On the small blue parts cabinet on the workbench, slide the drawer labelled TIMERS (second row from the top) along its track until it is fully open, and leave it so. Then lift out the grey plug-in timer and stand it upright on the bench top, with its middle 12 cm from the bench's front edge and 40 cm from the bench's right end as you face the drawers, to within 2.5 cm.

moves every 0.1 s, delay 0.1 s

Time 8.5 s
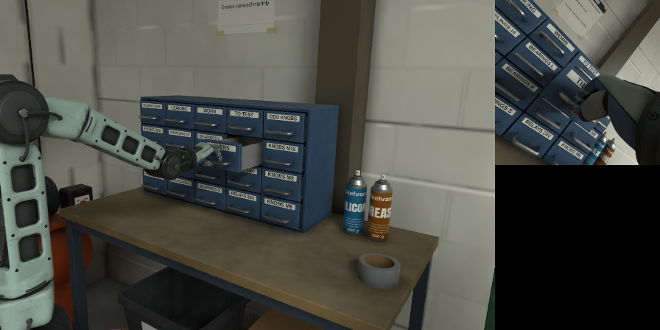C513 R472570556545562564535421551001t514535604i518549605m504549605r490551602l477547592e390521431

R489498486
R491498489
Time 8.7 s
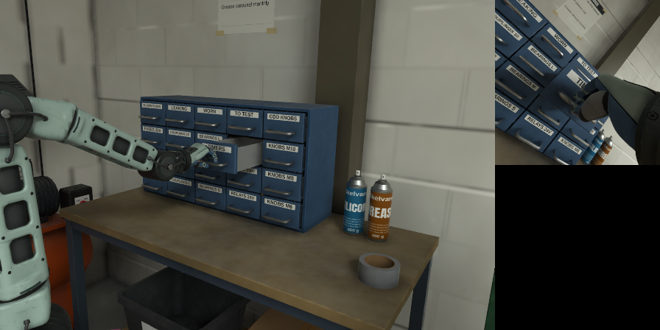C513 R469570552545562564535421551001t514535604i518549605m504549605r490551602l477547592e385522428

R494498492
R496498495
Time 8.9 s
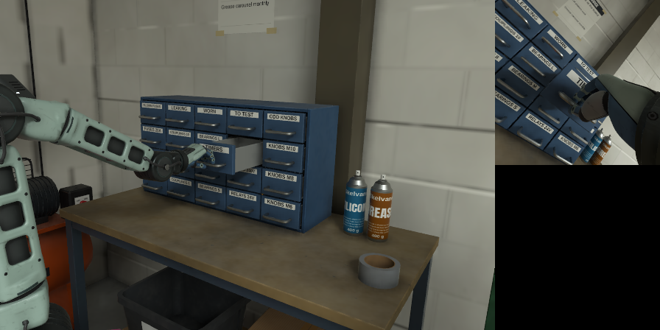C513 R468570550545562564535421551001t514535604i518549605m504549605r490551602l477547592e383522426

R496498496
hold
Rt505534476m500487493l501496498
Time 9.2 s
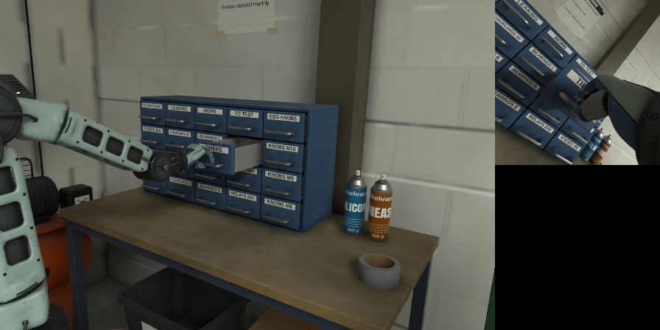C513 R468570549545562564535421551002t514535603i518549605m503550605r490551602l477547592e382522426

hold
Rt502519491i499488495m500493497r500497499l501498499
R496497495t500500501i500499500m501500500r500499500l500500501
Rt500498500i500501500m501501500r500501500l500502500
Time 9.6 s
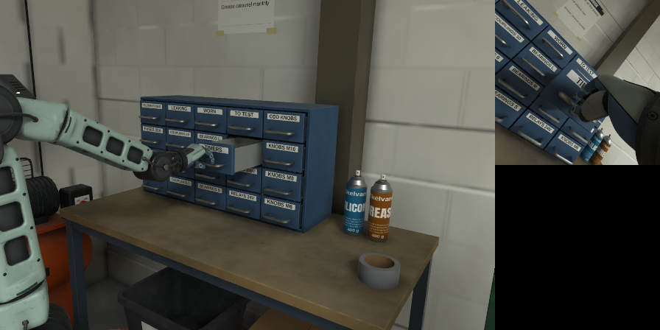C513 R468570549545562564535421551003t513535604i518550605m503551605r489552602l477547592e383522426

R496497496t500497500i500502500m501502500r500502500l500504500
R496497496t500497499i500502499m500502499r500503499l500505500
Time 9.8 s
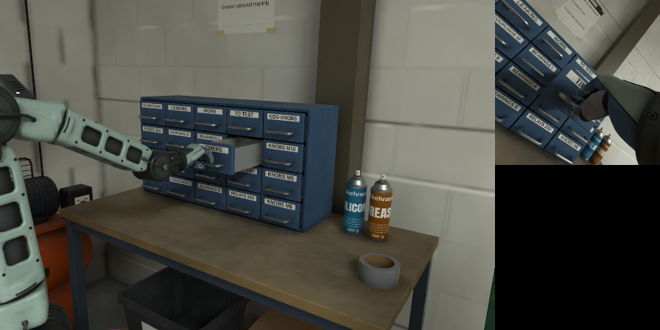C513 R467569549545562564535421551007t513533604i518553606m504553606r489554603l477548592e382522426

Rt500490500i500505499m500506499r500505499l500511500
R497497497t500482500i499514498m500512498r500513500l499517500
